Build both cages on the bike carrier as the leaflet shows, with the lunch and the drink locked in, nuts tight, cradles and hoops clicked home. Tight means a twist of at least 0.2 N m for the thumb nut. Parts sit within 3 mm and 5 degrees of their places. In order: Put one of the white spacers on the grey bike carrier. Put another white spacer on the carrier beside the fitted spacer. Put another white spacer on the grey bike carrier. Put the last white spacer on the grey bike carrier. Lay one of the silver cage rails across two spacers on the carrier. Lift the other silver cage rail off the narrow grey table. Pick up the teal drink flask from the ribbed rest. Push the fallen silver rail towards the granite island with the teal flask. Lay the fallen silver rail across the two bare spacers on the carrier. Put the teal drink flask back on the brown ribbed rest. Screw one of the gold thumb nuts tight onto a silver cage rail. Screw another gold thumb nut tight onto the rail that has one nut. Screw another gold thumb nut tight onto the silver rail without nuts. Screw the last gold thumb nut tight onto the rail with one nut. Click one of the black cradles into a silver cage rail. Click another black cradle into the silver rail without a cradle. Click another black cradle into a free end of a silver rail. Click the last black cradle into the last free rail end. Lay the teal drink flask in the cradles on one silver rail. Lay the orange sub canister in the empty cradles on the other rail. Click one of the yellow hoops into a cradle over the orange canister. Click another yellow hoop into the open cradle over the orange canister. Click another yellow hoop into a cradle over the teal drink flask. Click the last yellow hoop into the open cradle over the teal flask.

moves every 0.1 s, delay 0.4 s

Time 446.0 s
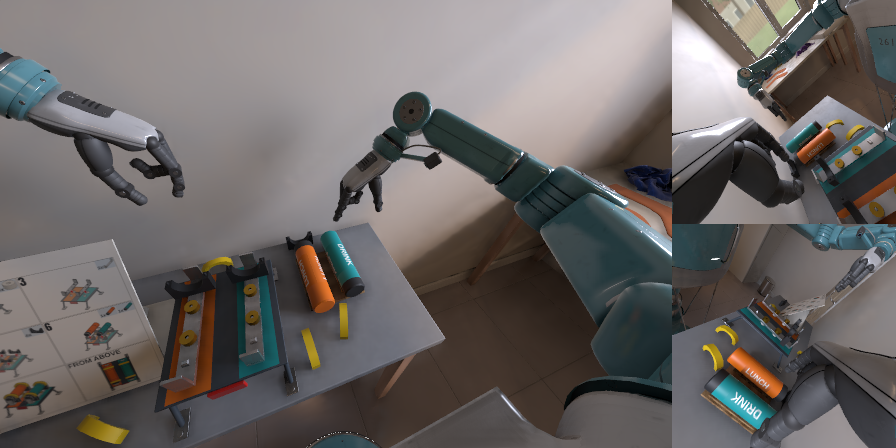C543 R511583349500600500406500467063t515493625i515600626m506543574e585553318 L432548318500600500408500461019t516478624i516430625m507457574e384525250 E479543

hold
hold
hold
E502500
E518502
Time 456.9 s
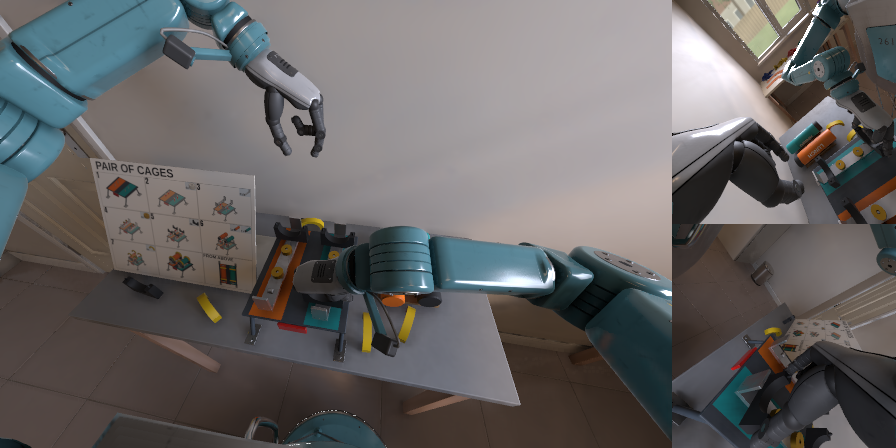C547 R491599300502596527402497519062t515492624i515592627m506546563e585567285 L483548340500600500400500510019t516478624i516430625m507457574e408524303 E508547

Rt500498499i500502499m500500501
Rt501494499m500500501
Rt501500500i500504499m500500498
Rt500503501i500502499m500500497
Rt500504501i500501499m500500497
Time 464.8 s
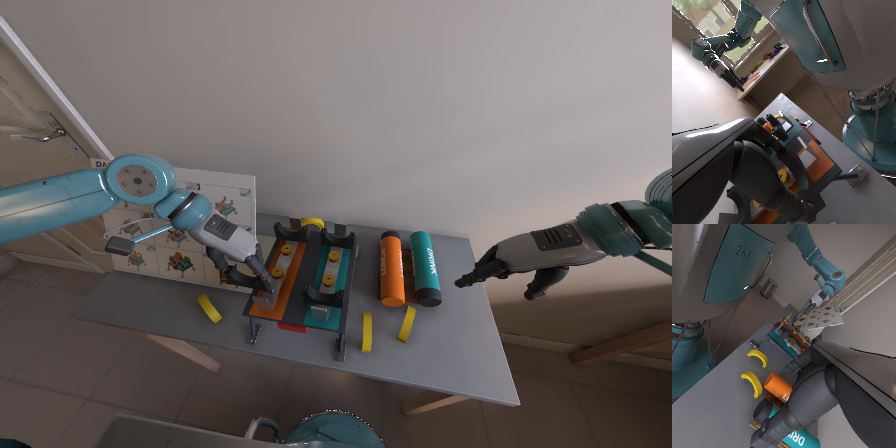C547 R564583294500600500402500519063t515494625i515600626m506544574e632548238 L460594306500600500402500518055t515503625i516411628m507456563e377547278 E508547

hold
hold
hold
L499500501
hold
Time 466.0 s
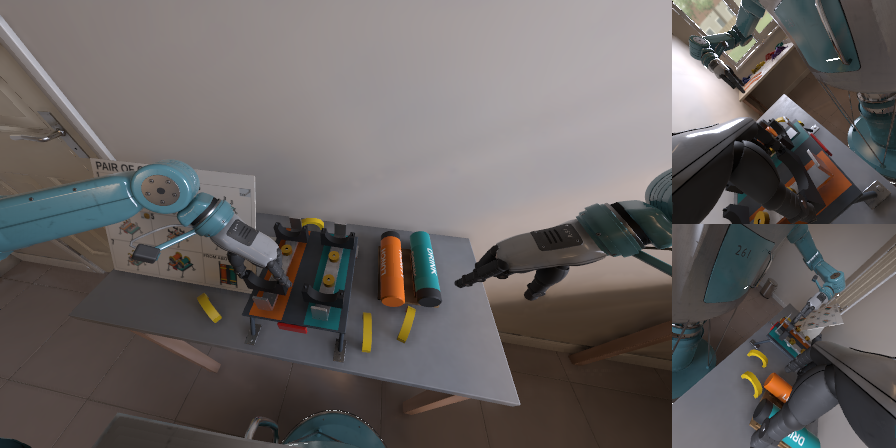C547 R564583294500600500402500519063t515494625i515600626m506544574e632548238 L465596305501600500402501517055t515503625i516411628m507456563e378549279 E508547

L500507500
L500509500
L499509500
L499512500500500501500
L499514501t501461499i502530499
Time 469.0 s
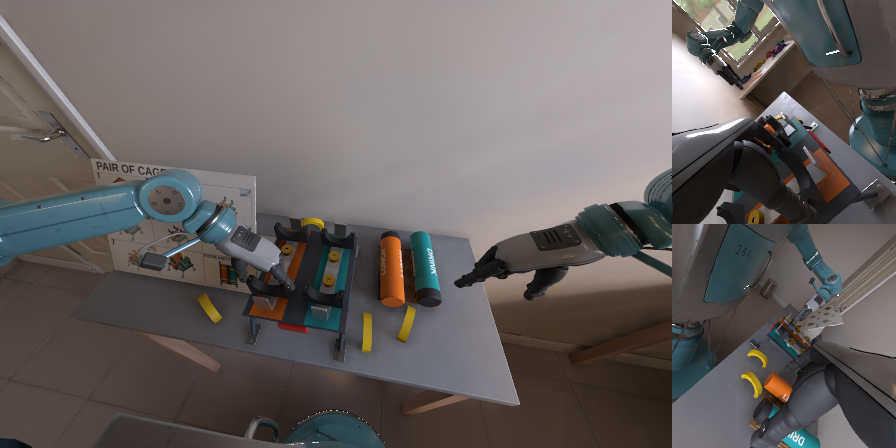C547 R564583294500600500402500519063t515494625i515600626m506544574e632548238 L465598305501600501401501516063t516509624i516407627m507455562e378549279 E508547

hold
hold
L500495500
L500490500
L500488500
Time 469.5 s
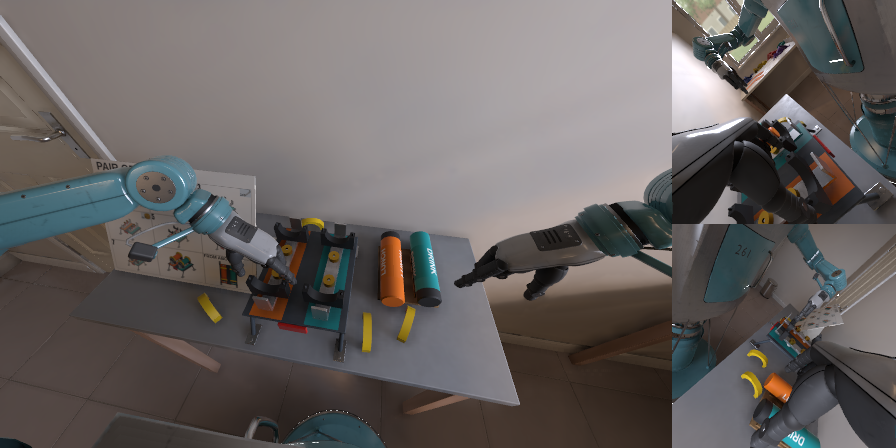C547 R564583294500600500402500519063t515494625i515600626m506544574e632548238 L465594305501600501401501516063t515506624i515400625m506456574e378548279 E508547

L500490500
L500494500
hold
hold
hold
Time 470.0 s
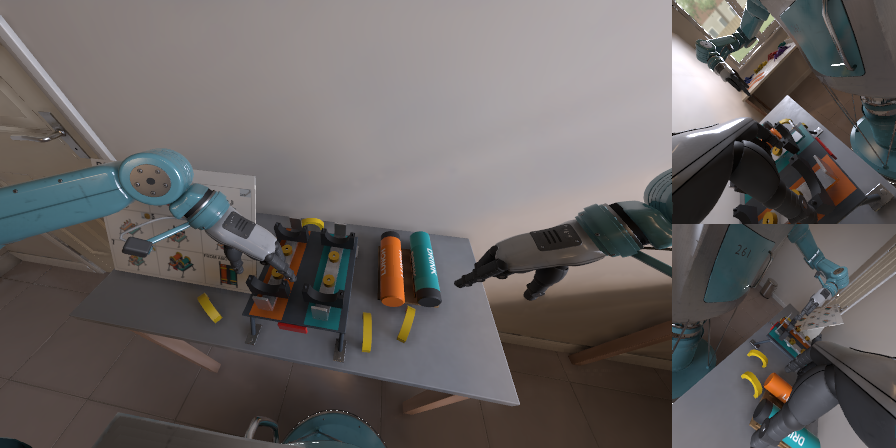C547 R564583294500600500402500519063t515494625i515600626m506544574e632548238 L465590305501600501401501516063t515506625i515400625m506456575e378546280 E508547

hold
Lt500502499i503498500m500500511
Lt500504499i506496500m499486535
Lt500505499i507495499m499463547
Lt500505499i506496499m501442539
Lm501455518
Li502497499m502469503
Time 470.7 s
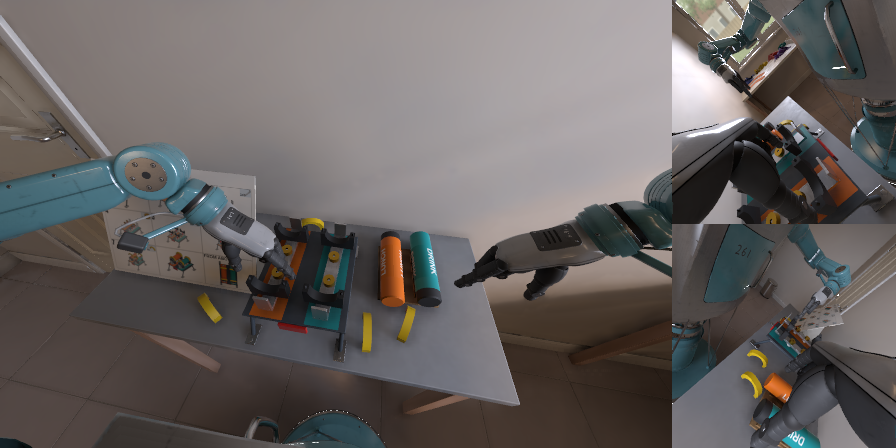C547 R564583294500600500402500519063t515494625i515600626m506544574e632548238 L465589305501600501401501516065t515507624i518398625m506456587e378546280 E508547

Lm501487499
hold
L505497501t500495501i500505500m500509500
L515493503501500500500t500489501i500511500m500512500
L528494505501499500500t500487501i500510500m500512500
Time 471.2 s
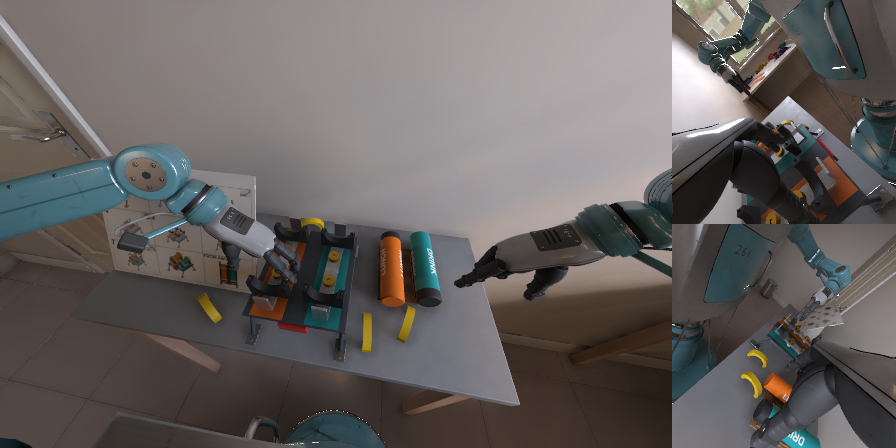C547 R564583294500600500402500519063t515494625i515600626m506544574e632548238 L465589305501600501401501516096t515512623i523396625m506396625e378546280 E508547

L541500507501499500500t500487500m500505500e530502532
L549507508502499500500t500495500m500505500e536503535
L551510508503499499500t500495500i500504500m500505500
L551512508503500499500t500495500i500502500m500502500
L550514508503500499500t500483500i500507501m500506500
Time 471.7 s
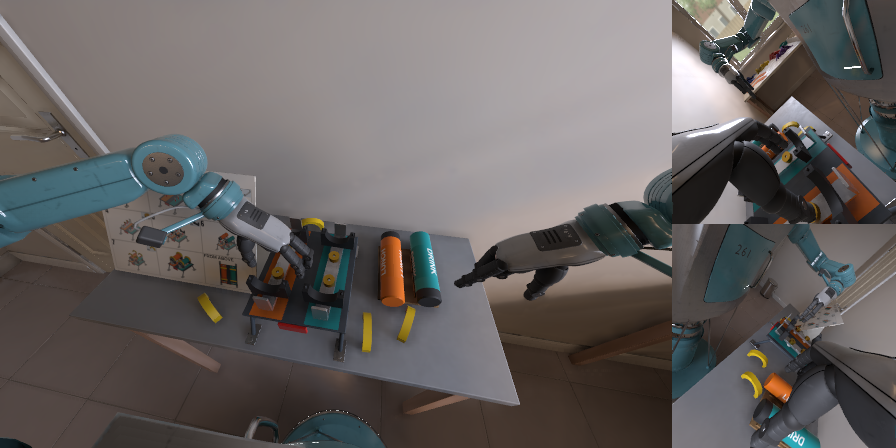C547 R564583294500600500402500519063t515494625i515600626m506544574e632548238 L476587307501600502401501516077t515499624i523408626m506407625e386547289 E508547

L550515509503499499500t500498500i501500500m500501500
L549516511503499499500t500503500i500502500
L548516513503500499500e546506514
L548516515503500499500
L548516516503499500500
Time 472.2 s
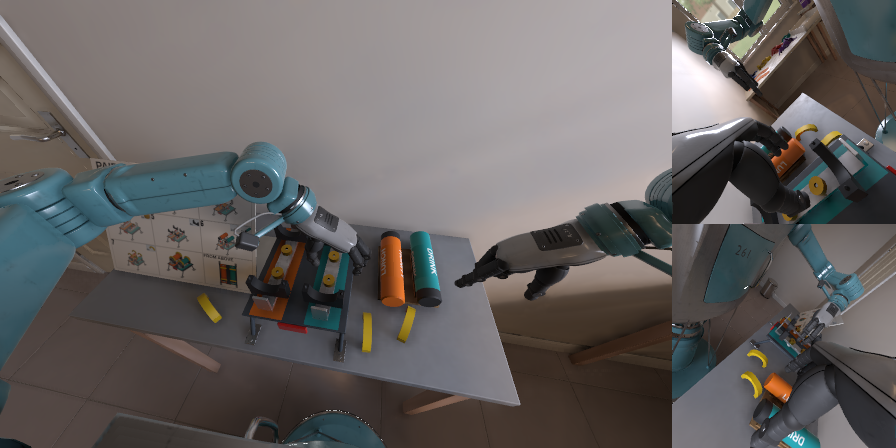C547 R564583294500600500402500519063t515494625i515600626m506544574e632548238 L503594312501600506401500515058t515486624i524413626m506413625e409551304 E508547

L547517517503499500500
L547516518
L547516519502500499500
L546517519502499499500
L545518519502499499500
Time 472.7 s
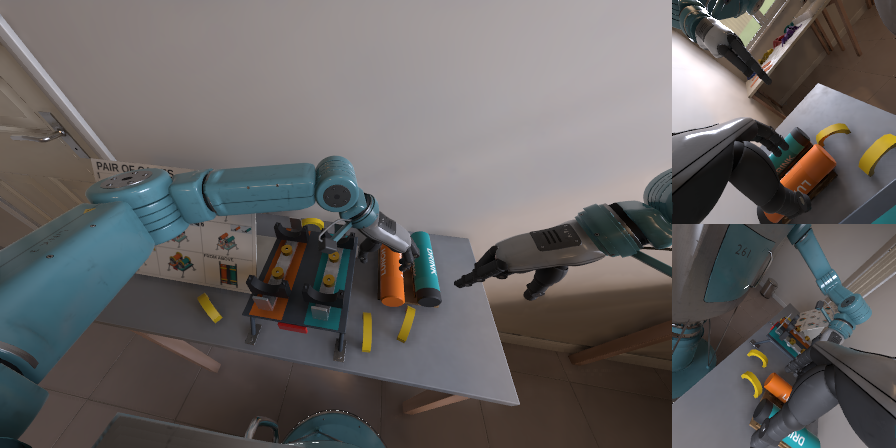C547 R564583294500600500402500519063t515494625i515600626m506544574e632548238 L529603320501599511401500514067t515494624i523412626m506412625e435555310 E508547

L538517517
L528515513
L516511509
hold
hold
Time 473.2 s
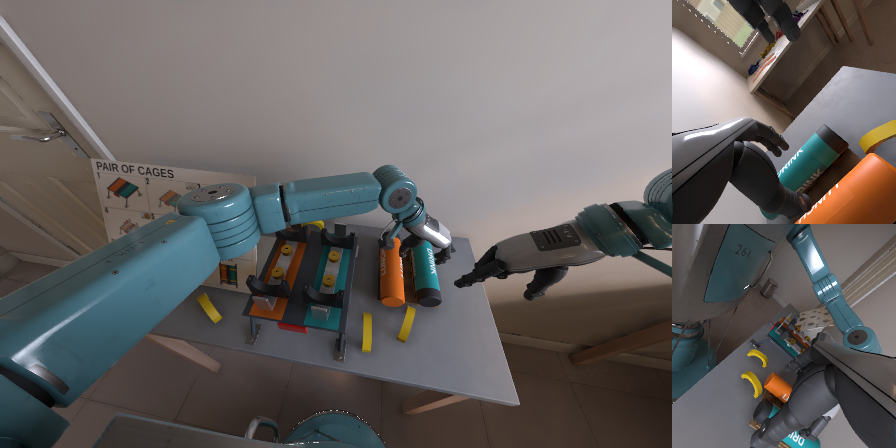C547 R564583294500600500402500519063t515494625i515600626m506544574e632548238 L553611330501599513401500513067t515494624i523412626m506412625e462559305 E508547

hold
L500501500
L500505501
L500514501
L500521501
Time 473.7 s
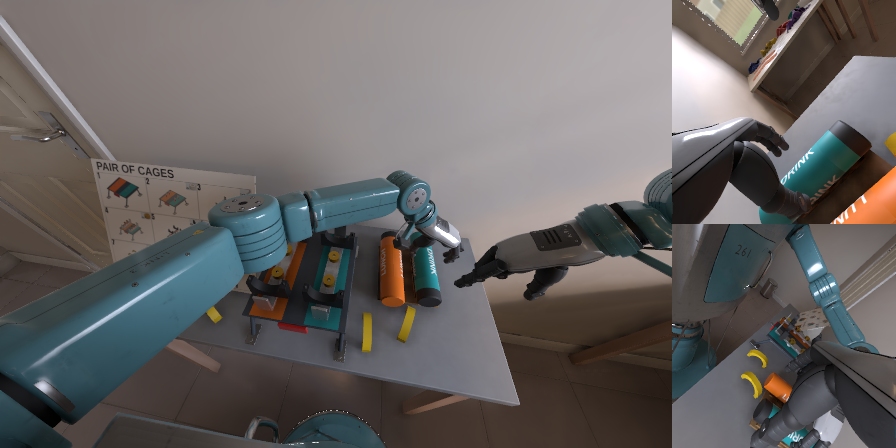C547 R564583294500600500402500519063t515494625i515600626m506544574e632548238 L557614332502599513401500513067t515494624i523412626m506412625e468560303 E508547

L500524501
L500521500501500500500t500499500i500499500
L500516500t500493500i500502500m500503500e502504498
L500510500t500498500i500501500m500502500e502501499
Lt500495500i500502500m500503500
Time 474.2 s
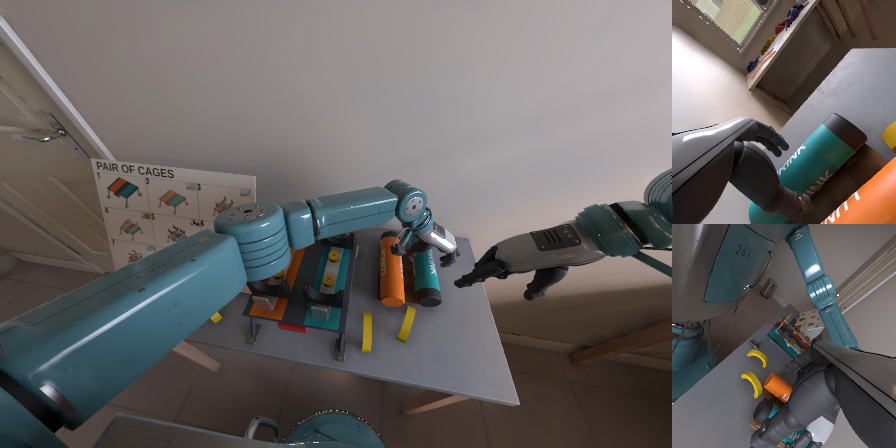C547 R564583294500600500402500519063t515494625i515600626m506544574e632548238 L557622333502599513401500513067t515494624i523412626m506412625e470564301 E508547

Lt501487499i500507500m500507499
Lt500501500i500502500m500501500
Lt500501500i500503500m500504500
L500500500t500498500m500502500
Lt500486498i500506499m500506499
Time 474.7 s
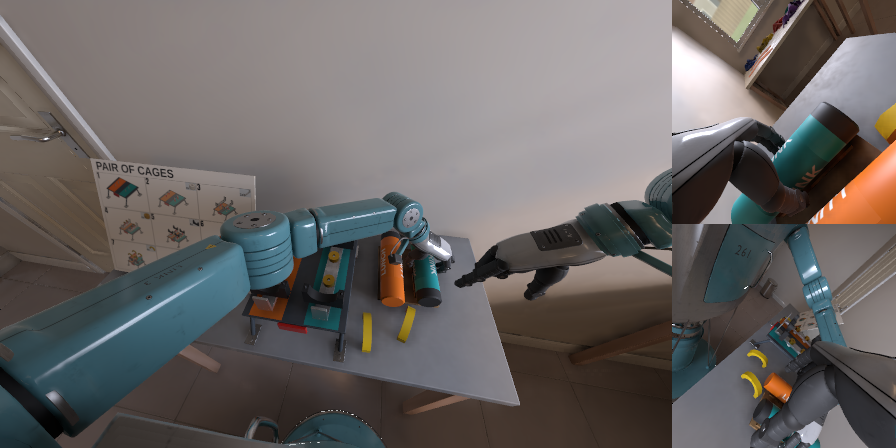C547 R564583294500600500402500519063t515494625i515600626m506544574e632548238 L557626333502599514401500513057t515488624i523415626m506416625e471565300 E508547

Lt501477496i500510499m500509498
Lt501476496i499511499m500511498
Lt502476496i499512499m500513498
Li499513499
hold
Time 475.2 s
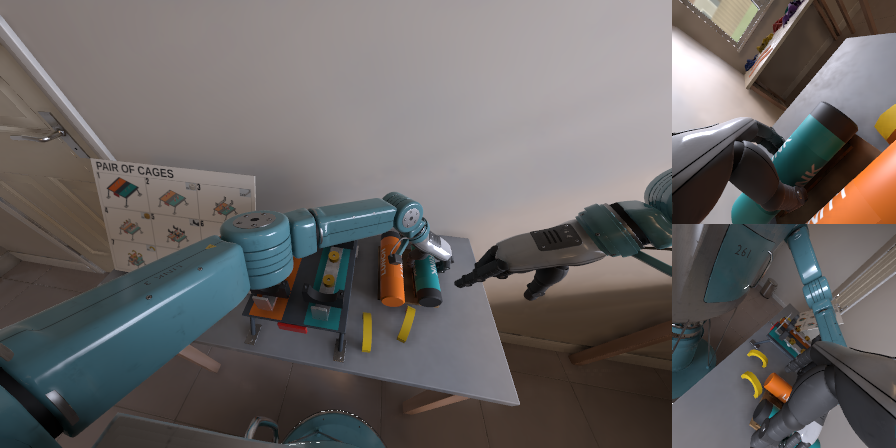C547 R564583294500600500402500519063t515494625i515600626m506544574e632548238 L557626333502599514401500513050t515484624i524419625m507419625e471565300 E508547

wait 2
L496489499
L492476498
L485464497
L479459495500501500500
L474459495
L471461494499501500500
L468463493e463481511
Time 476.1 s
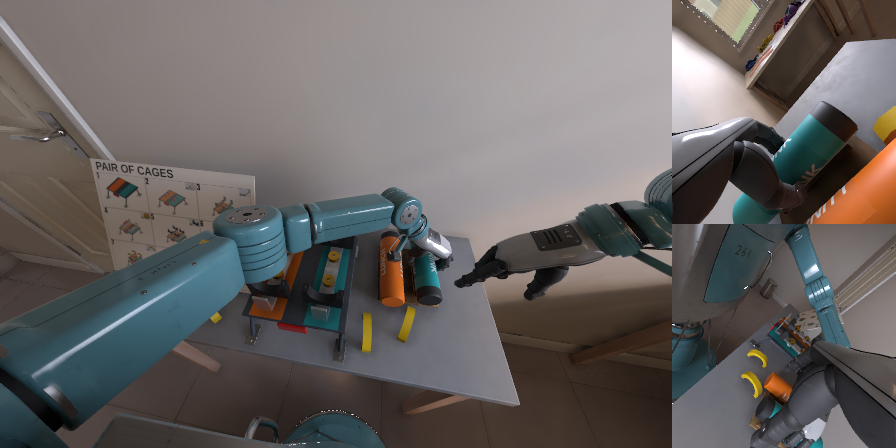C547 R564583294500600500402500519063t515494625i515600626m506544574e632548238 L555620332502599514401500513050t516484625i524419626m507419625e464561304 E508547

L467465492e464480509
L465468492500501500500
L462471492
L460475492499501500500
L458478491499502500500
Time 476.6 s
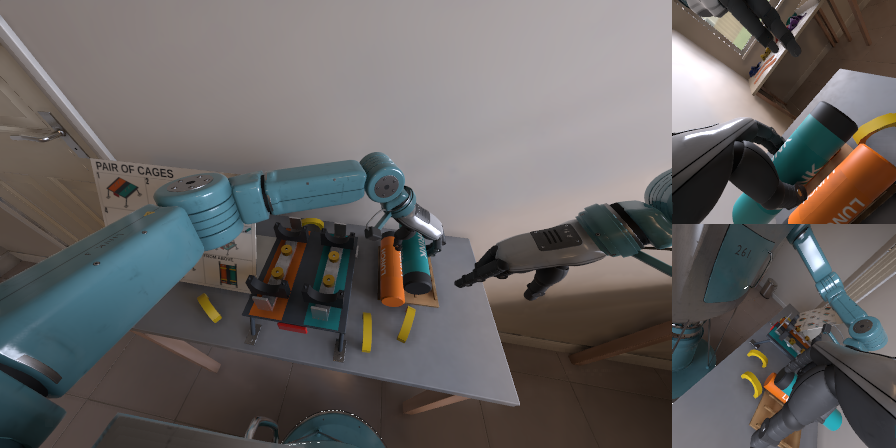C547 R564583294500600500402500519063t515494625i515600626m506544574e632548238 L540600329502599514401500514050t516484625i524419626m507420625e444552310 E508547

L456485490
L455491490e457495490
L454499490499501501500e457498487
L456505490e459502484
L466511492500502500500e468506485
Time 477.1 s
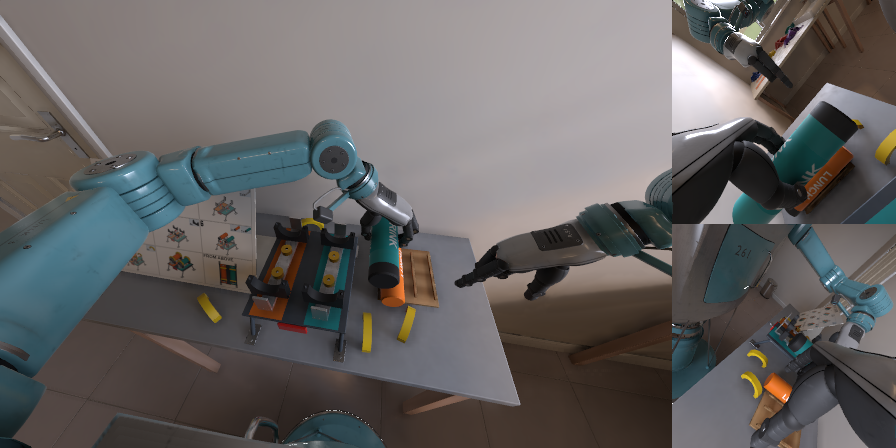C547 R564583294500600500402500519063t515494625i515600626m506544574e632548238 L519587324503599514401500517050t516484625i524419626m507420625e422547309 E508547

L478511495
L489508497
hold
hold
hold
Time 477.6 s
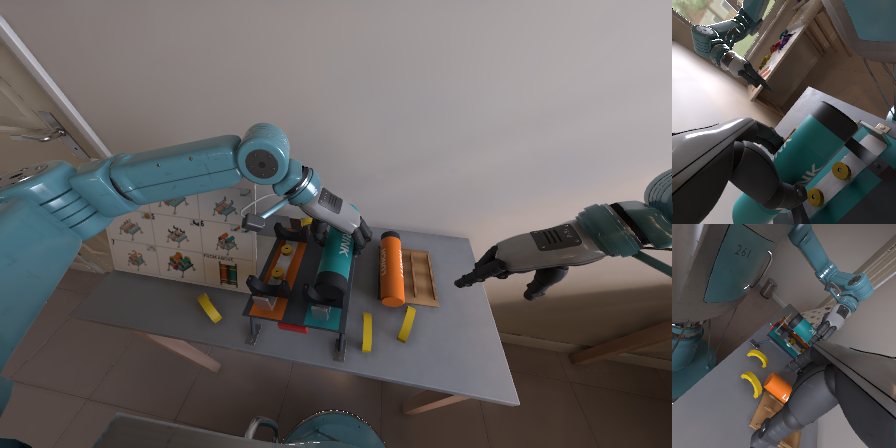C547 R564583294500600500402500519063t515494625i515600626m506544574e632548238 L498589319503599515402500519050t516484625i524420626m507420625e403549302 E508547

hold
L500503500
L500508500500501500500
L499511500
L500511500
L500510500
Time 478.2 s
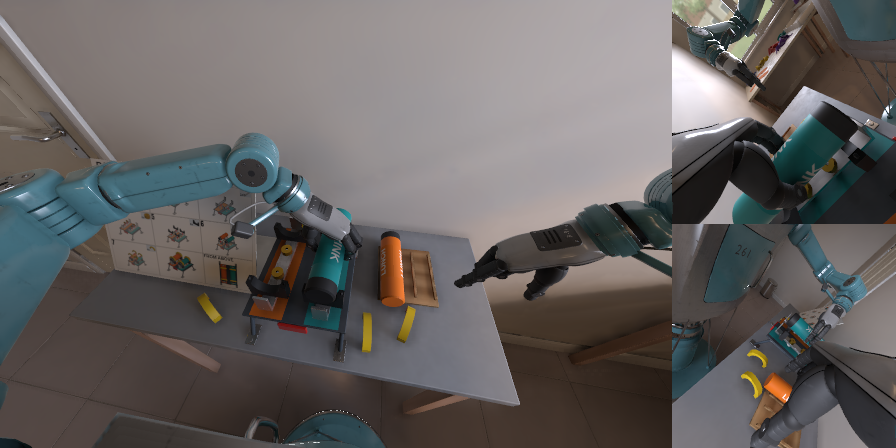C547 R564583294500600500402500519063t515494625i515600626m506544574e632548238 L496591319503599514402500519050t516484625i524420626m507420625e403550301 E508547

L500508499
L500505500
L500503500
L500501500
hold
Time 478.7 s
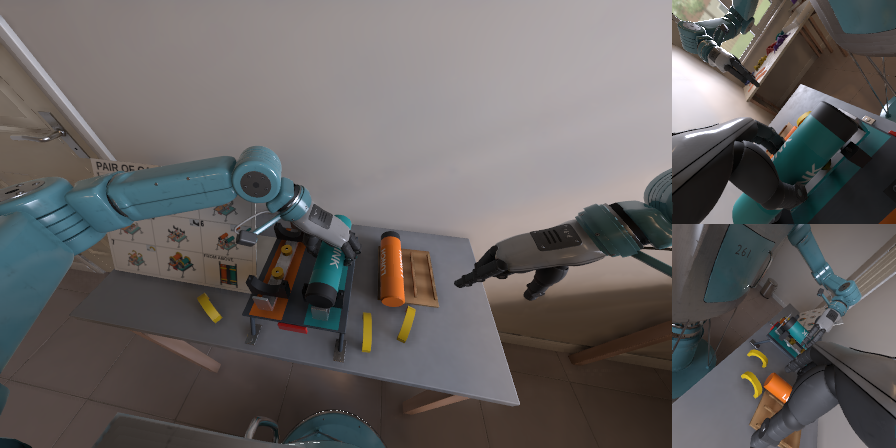C547 R564583294500600500402500519063t515494625i515600626m506544574e632548238 L496597319503599514402500520050t516484625i524420626m507420625e402553300 E508547

hold
L500500500t500488498i499506499m499506498
Lt500501500i500501500m500501500
L500499500i500499500m500499500
Lt500501500i500498500m500498500
Lt500501500i500498500m500498500
Lt500502500i500497500m500497500
Lt500509500i500493500m500493500
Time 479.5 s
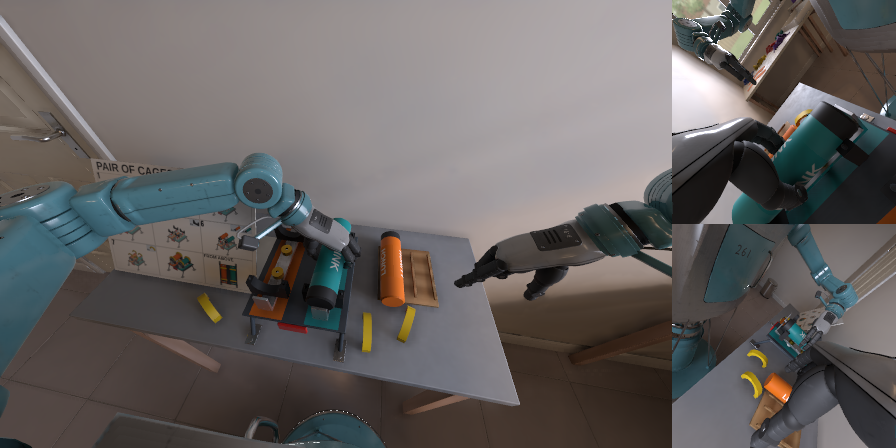C547 R564583294500600500402500519063t515494625i515600626m506544574e632548238 L496599319503599514402500520053t516487625i524419626m507419626e403554300 E508547

Lt499508500i500495500m500495500
Lt499505500i500497500
hold
hold
hold
L502489500
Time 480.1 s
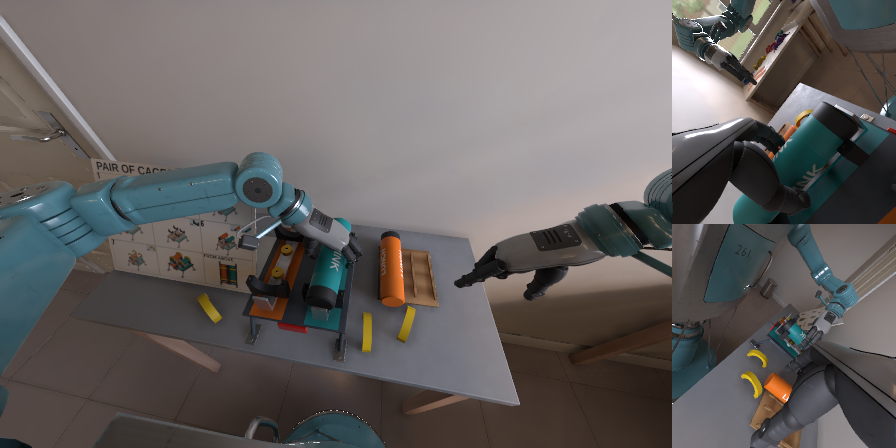C547 R564583294500600500402500519063t515494625i515600626m506544574e632548238 L496598319503599514402500520067t516494625i524412626m507412625e403554300 E508547

L505477502501499501500
L517469506501498504500
L528470510501498507500
L539483515501497509500e550478521
L545499517501496509500
L546514516502496508500
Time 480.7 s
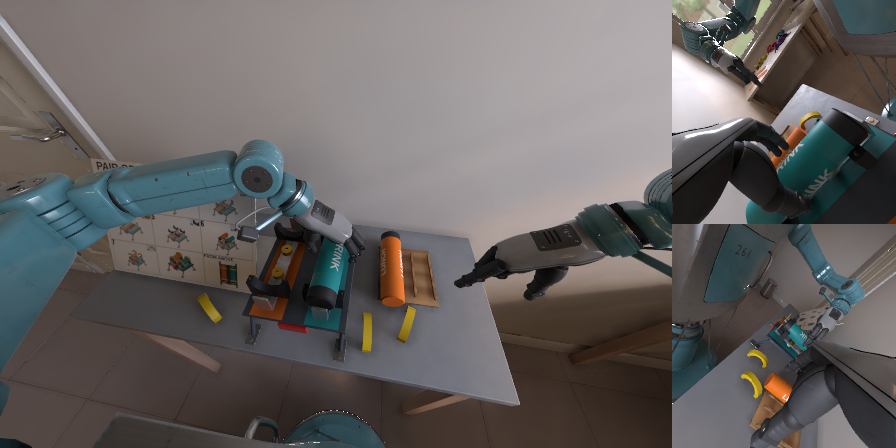C547 R564583294500600500402500519063t515494625i515600626m506544574e632548238 L499590320500599515402498518067t515494625i524412626m507412625e407549303 E508547

L544524514502497507500
L540531512501498506500
L536536510501498504500
L531540509501498503500
L525541507501499502500
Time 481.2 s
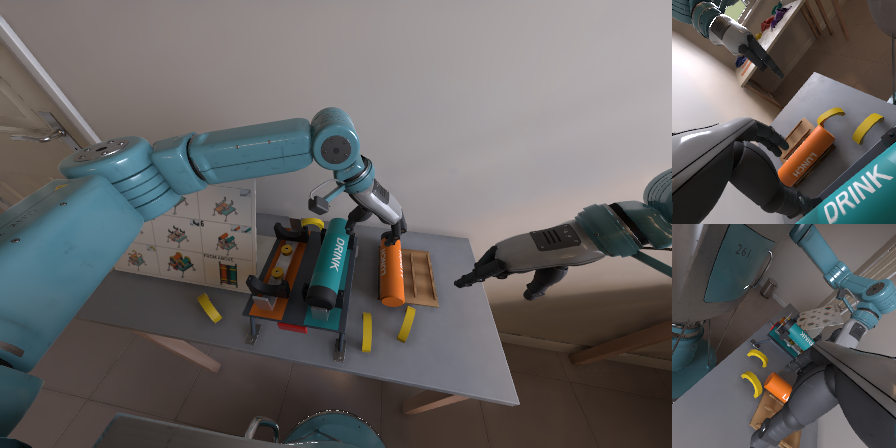C547 R564583294500600500402500519063t515494625i515600626m506544574e632548238 L521591328484597516402482512067t515494625i524412626m507412625e436544311 E508547

L516536504e521515494
L508527502501500500500
L502515501
hold
L500501500
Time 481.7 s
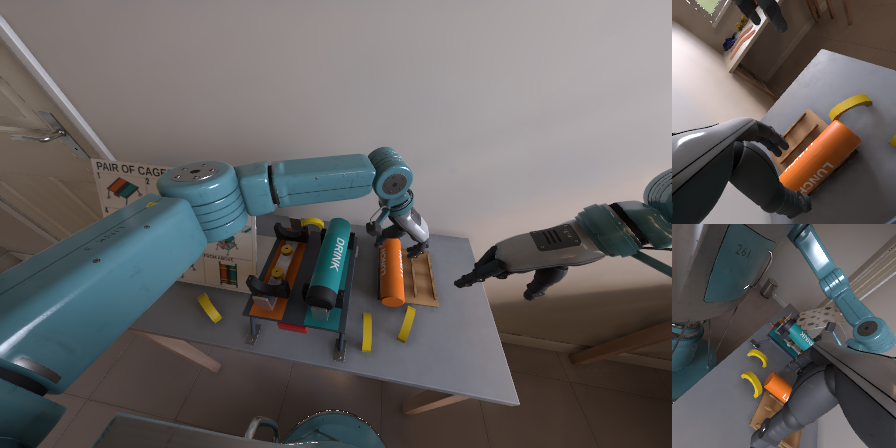C547 R564583294500600500402500519063t515494625i515600626m506544574e632548238 L535610332478596516403476510067t515494625i524412626m507412625e455552309 E508547

hold
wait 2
L500509500
L500518501
L500524500
L499523500t500498500i500502500m500503500
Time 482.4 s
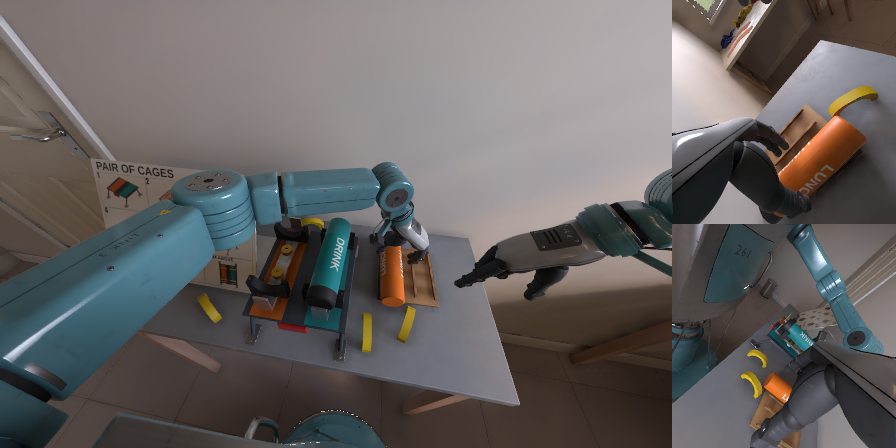C547 R564583294500600500402500519063t515494625i515600626m506544574e632548238 L536614333478596517403476510067t515494625i524412626m507412625e456554308 E508547

L500519500i500501500m500502500
L500513501t500490500i500504500m500505499
L500507500t500500499i500499500m500501500
Lt500492500i500504500m500505500
Lt500503500i500501500m500499501
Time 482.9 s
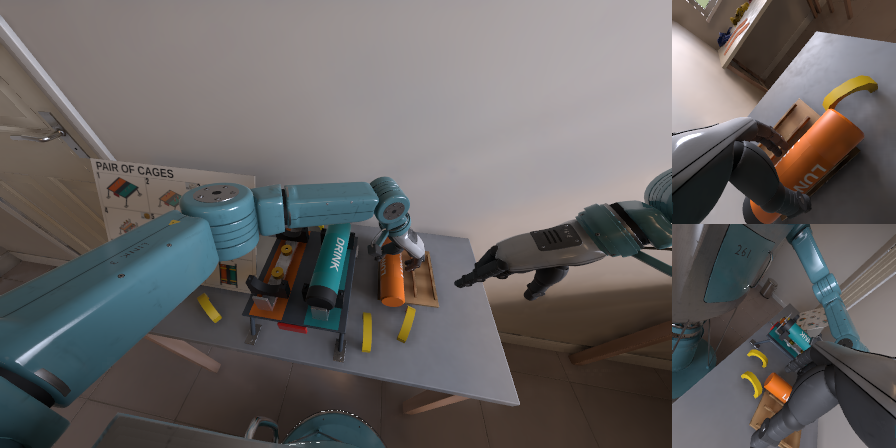C547 R564583294500600500402500519063t515494625i515600626m506544574e632548238 L536624333478596517403476510066t515494625i524413626m507413625e458560306 E508547

Lt500498500m500502500
Lt500501500i500504500m500505500
Lt500501500
Lt500501500i500504500m500505500
Li500505500m500499500
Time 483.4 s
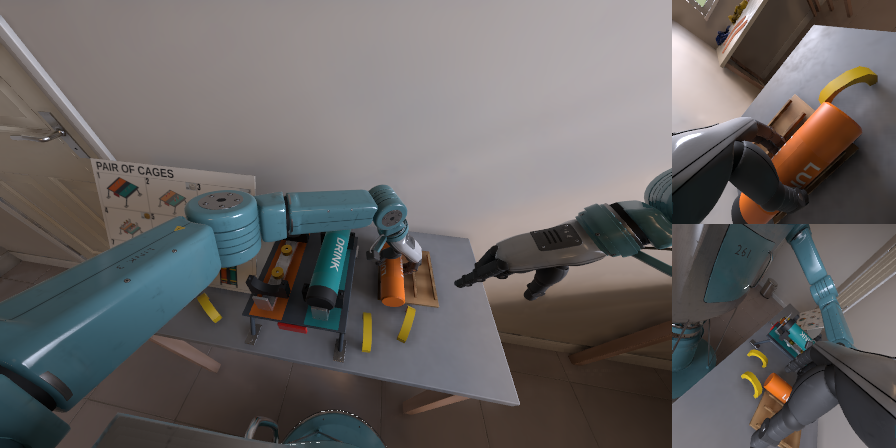C547 R564583294500600500402500519063t515494625i515600626m506544574e632548238 L536626333478596517403476510057t515489625i524416626m507417626e458561306 E508547

Li500505500
Li500505500
Lt500495500i500502500m500503500
Lt501486499i499506499m499508498
Lt501477497i499510498m499512497
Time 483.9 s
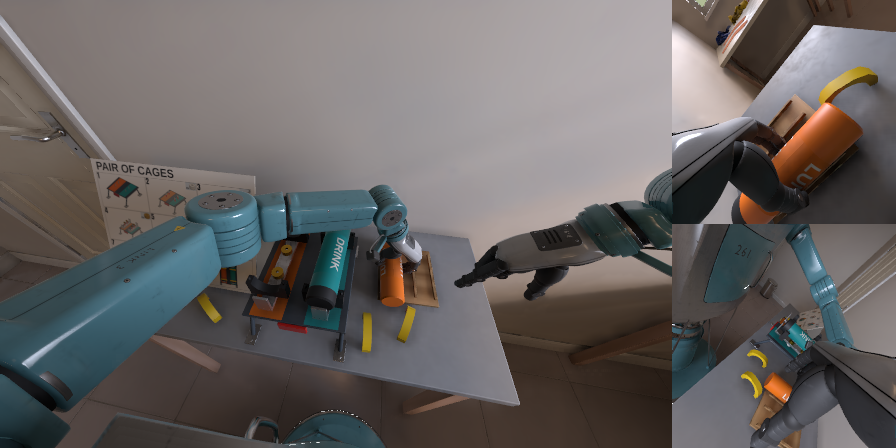C547 R564583294500600500402500519063t515494625i515600626m506544574e632548238 L536626333478596517403476510054t515490625i524421626m507420626e458561306 E508547

Lt502476496i499512498m499512497
Lt502475495i499513497m500513497
Li499513498
hold
hold
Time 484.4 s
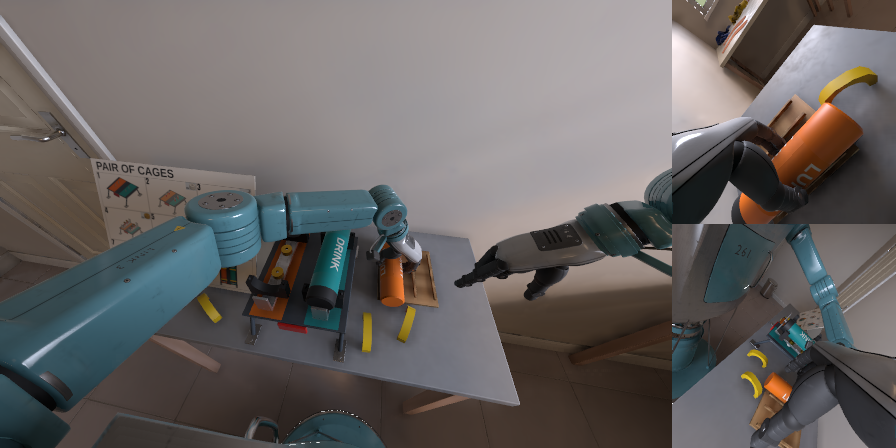C547 R564583294500600500402500519063t515494625i515600626m506544574e632548238 L536627333478596517403476510050t515487624i524423625m507422625e458561306 E508547

hold
hold
L501499499
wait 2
L500499500
hold
L500497500500499500500
L500487501500495500500
L499474502500491500500
L497464503500486500500e492477508
L496460504500483500500e492474508
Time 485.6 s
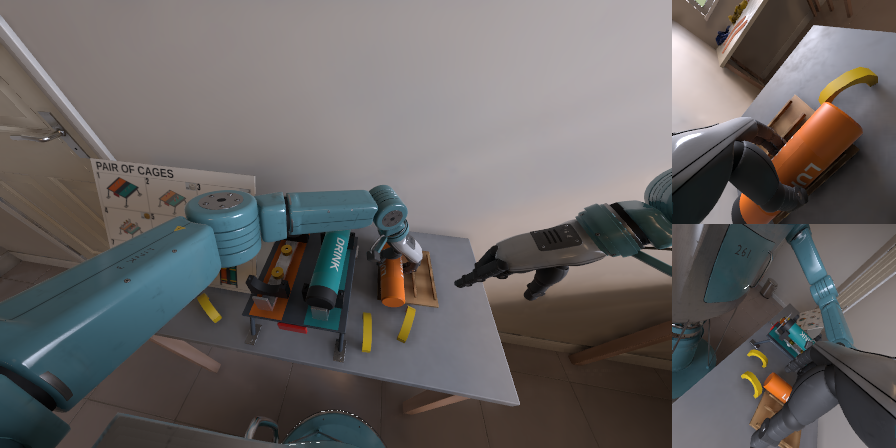C547 R564583294500600500402500519063t515494625i515600626m506544574e632548238 L536626333478596517403476509050t515487624i524423625m507422625e458561306 E508547

L495461505500482500500t500476496e493476506
L494465507500482500500e494480504
L492469507500481500500e494481503
L491471506500481500500
L490473507500482500500
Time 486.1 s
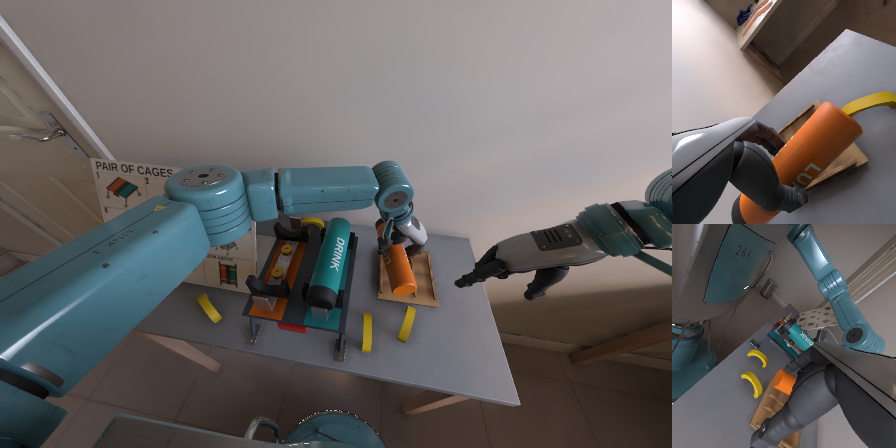C547 R564583294500600500402500519063t515494625i515600626m506544574e632548238 L534609334474596510404476484050t515487624i524423625m507422625e454550309 E508547

L490476507500482500500
L489478506500482500500
L488480505500482500500
L487481505500481500500
L487483505500481500500
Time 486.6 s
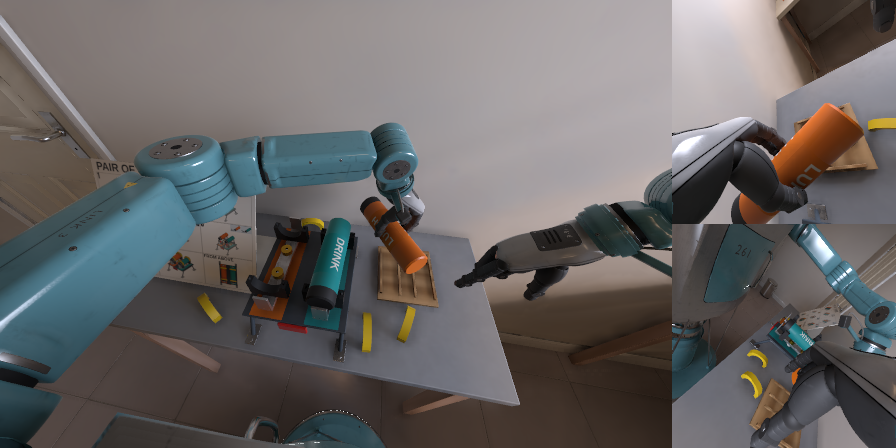C547 R564583294500600500402500519063t515494625i515600626m506544574e632548238 L529594338473596501415477453050t514487624i524423625m507422625e451541311 E508547

L486484504500482501500
L486486503500482501500e494487500
L485487503500482500500
L484489502500482500500
L484489501500482500500
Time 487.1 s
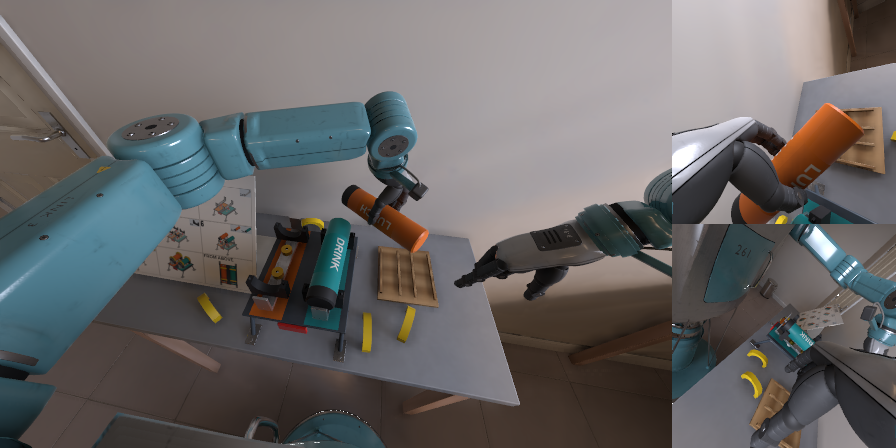C547 R564583294500600500402500519063t515494625i515600626m506544574e632548238 L522585340474596492436476427050t514487624i524423625m507422625e448536311 E508547

L484490501500481500500t502475496
L484492501500481500500
L483494500500482500500
L482494499499482500500
L482495498499482500500
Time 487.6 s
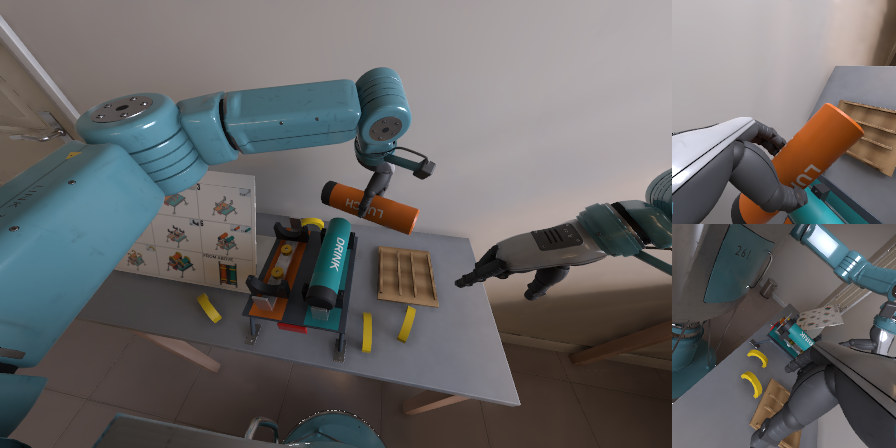C547 R564583294500600500402500519063t515494625i515600626m506544574e632548238 L514578340478596484465477409050t514487624i524423625m507422625e444531311 E508547

L482496497500482501500e492494499
L481497497500482501500e491494499
L481498496500482500500e492496500
L481500496500481500500e490494499
L481500495500481500500e490489498
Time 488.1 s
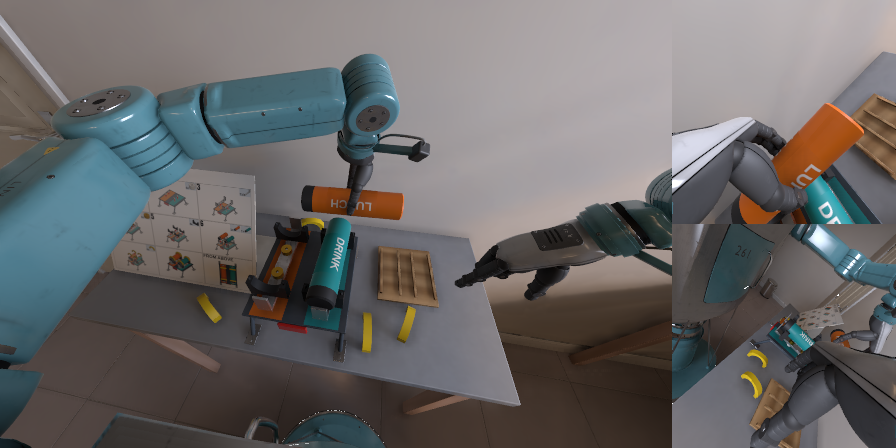C547 R564583294500600500402500519063t515494625i515600626m506544574e632548238 L505576339485596477497476403050t515487624i524423625m507422625e439529311 E508547

L480500494500482500500e489486497
L480502494499482501500e490488497
L480502494500482501500e488487496
L480503493500482500500e488488496
L480503492500482500500e488486495
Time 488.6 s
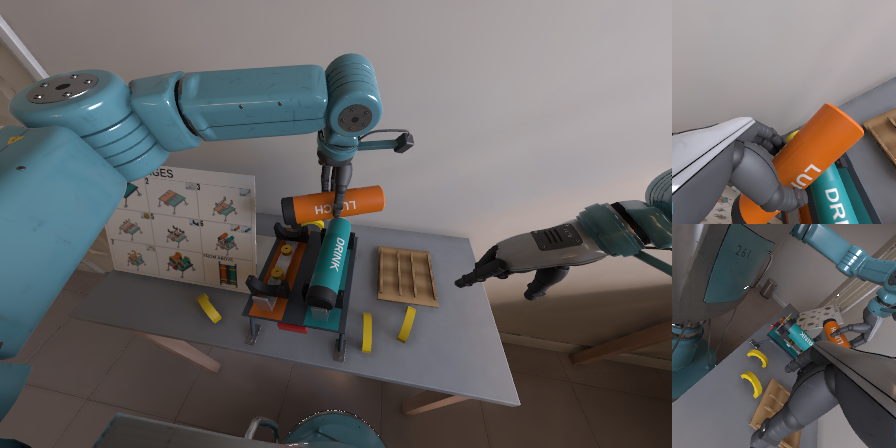C547 R564583294500600500402500519063t515494625i515600626m506544574e632548238 L495576336494596473530476408050t515487624i524423625m507422625e433525310 E508547

L480504492500481500500e488487495
L480505492500481500500e488492496
L480506492499482500500e489495497
L480506492499482500500e490492495
L481507490500482500500e489496496
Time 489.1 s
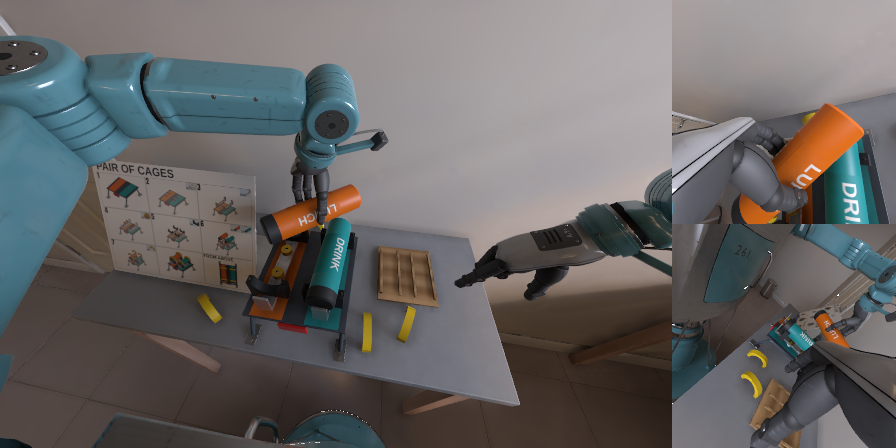C547 R564583294500600500402500519063t515494625i515600626m506544574e632548238 L484578333504596473560476424050t515487624i524423625m507422625e427518308 E508547

L482507490500482501500t503475496e489502498
L483508491500482501500e488504498
L484507492500481500500e488503497
L485508492500481500500e490504498
L487508493499482500500e492503499
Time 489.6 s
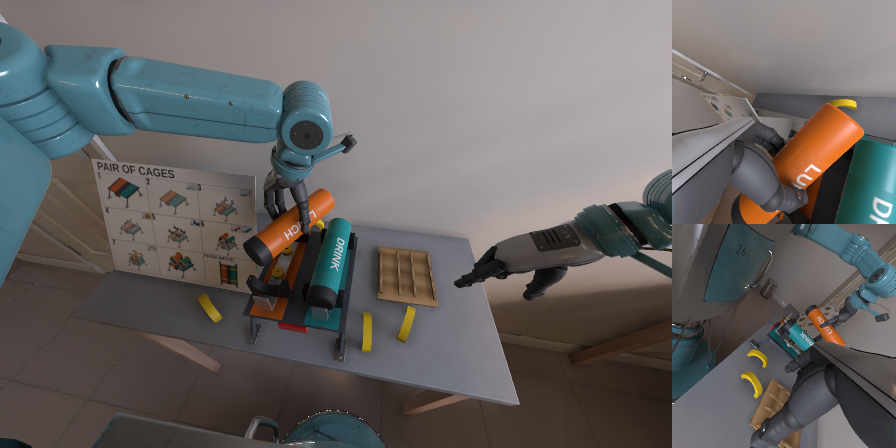C547 R564583294500600500402500519063t515494625i515600626m506544574e632548238 L474583328512596475582476448050t515487624i524423625m507422625e421517306 E508547

L491507495499484500500e496498497
L495505497500487500500e500494498
L498502499500492500500e502495499
hold
L500499500
